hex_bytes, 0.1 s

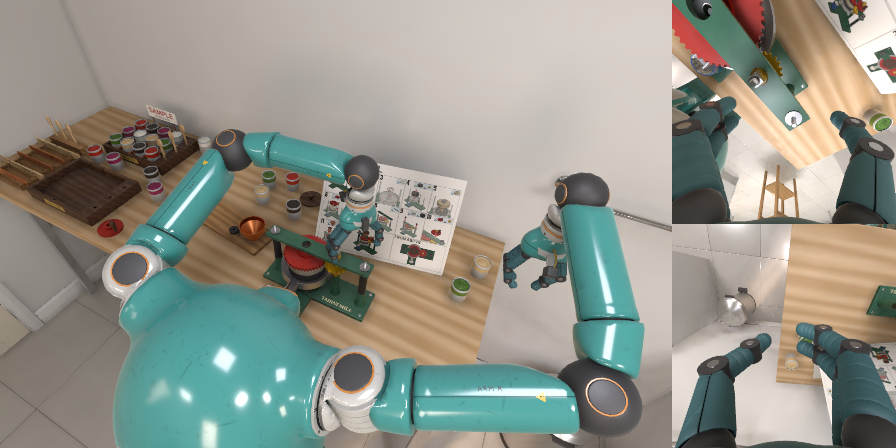R 407 614 452, 0 100 0, -95 0 31, 27, tips 0 -23 146, 12 21 146, -12 22 147. L 68 699 606, 1 100 -1, 92 0 39, 105, tips 0 62 146, 12 -60 147, -12 -60 147. Base. Camera 926, 2 71 70, 100 -3 0

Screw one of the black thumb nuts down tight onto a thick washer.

800800800800800800C8A8008008008008008008008008008F77707E07F98007494B28007F47FF80081F7FF80081C7FE800800800
